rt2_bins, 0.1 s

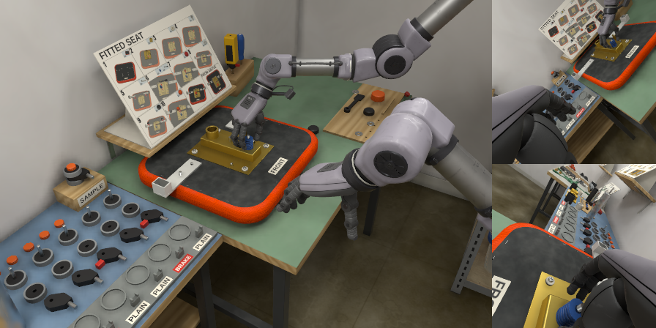R 631 -201 111, 3 2 -100, 70 71 3, 42, tips 15 18 124, 23 74 125, 5 75 126, -12 41 61, -27 38 57. L 475 325 325, 6 7 -100, -74 67 0, 96, tips 15 12 123, 26 -105 124, 5 -106 125, -16 -106 122, -40 -102 103. Base. Camera 567 899 893, 5 -78 -62, -100 -5 -3

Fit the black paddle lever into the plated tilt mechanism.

0 128 128 130 128 128 128 143 128 128 128 128 128 128 128 128 128 128 128 128 128 128 129 128 128 128 128 128 128 0 128 128 128 128 128 128 128 128 128 128 128 128 128 128 128 128 128 128
